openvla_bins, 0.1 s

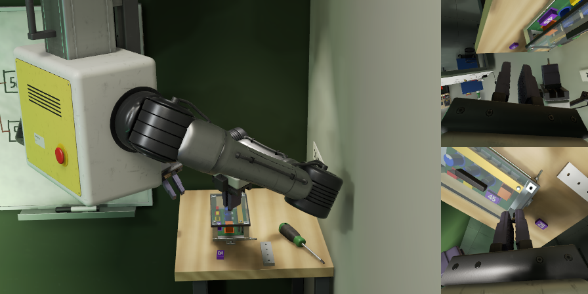R 30 142 1850, 1 86 52, 68 37 -63, 8. L -117 120 1894, 51 83 -21, 85 -47 22, 15. Base. Camera 884, -2 -94 -34

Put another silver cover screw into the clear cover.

135 132 130 119 125 127 1 128 128 128 128 128 128 42 128 128 128
